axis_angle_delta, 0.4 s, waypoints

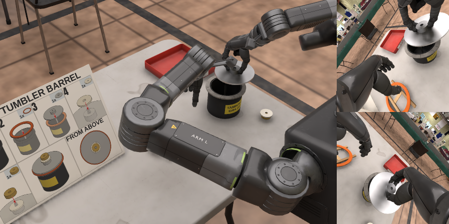R 528 -153 177, 1 0 -100, 98 17 1, 26, tips 15 25 124, 24 66 126, 6 65 126, -10 42 56, -22 42 51. L 541 26 148, -2 2 -100, -87 50 3, 60, tips 15 -9 125, 21 -84 125, 4 -85 125, -13 -85 122, -27 -87 109. Base. Camera -256 828 1062, 56 -50 -66, -66 -75 1

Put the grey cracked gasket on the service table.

right position: -11.4 -11.3 -0.4; rotation: -0.50 0.83 -0.24 0.2; gripper: 1.1; thumb: 0.1 1.8 -0.5; index: -0.2 -0.9 -0.2; middle: 0.0 -0.9 -0.3; ring: 0.0 0.0 0.1; little: 0.0 0.0 0.0
left position: 0.2 -16.0 0.0; rotation: 0.78 0.63 0.01 0.4; gripper: 6.0; thumb: 0.0 0.0 0.0; index: 0.0 0.0 -0.1; ring: 0.0 0.0 0.0
base: 0.0 0.0 0.0
